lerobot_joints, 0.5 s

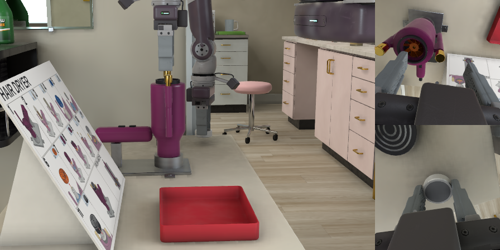R joints 15 58 32 95 -2 -5 2, 356 -268 41, 0 0 -100, -26 -96 0, 45. L joints -21 30 33 79 0 38 -163, 466 33 253, 1 0 -100, 7 100 0, 94. Torso joints 824. Base. Camera 499 1253 361, -6 -98 -20, -100 7 0
{"right_j1.pos": 15.1, "right_j2.pos": 58.0, "right_j3.pos": 31.6, "right_j4.pos": 95.4, "right_j5.pos": -2.0, "right_j6.pos": -5.0, "right_j7.pos": 2.2, "right_grip.pos": 48, "left_j1.pos": -20.9, "left_j2.pos": 29.7, "left_j3.pos": 32.7, "left_j4.pos": 79.3, "left_j5.pos": 0.2, "left_j6.pos": 37.8, "left_j7.pos": -163.4, "left_grip.pos": 100, "t1.pos": 823.9, "forward.pos": 0.0, "left.pos": 0.0, "turn_left.pos": 0.0}

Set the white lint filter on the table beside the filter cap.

{"right_j1.pos": 15.1, "right_j2.pos": 59.3, "right_j3.pos": 31.6, "right_j4.pos": 94.4, "right_j5.pos": -2.1, "right_j6.pos": -5.3, "right_j7.pos": 2.2, "right_grip.pos": 39, "left_j1.pos": -20.7, "left_j2.pos": 29.8, "left_j3.pos": 33.1, "left_j4.pos": 79.5, "left_j5.pos": 0.2, "left_j6.pos": 37.1, "left_j7.pos": -163.6, "left_grip.pos": 57, "t1.pos": 823.9, "forward.pos": -0.1, "left.pos": 0.1, "turn_left.pos": 0.0}
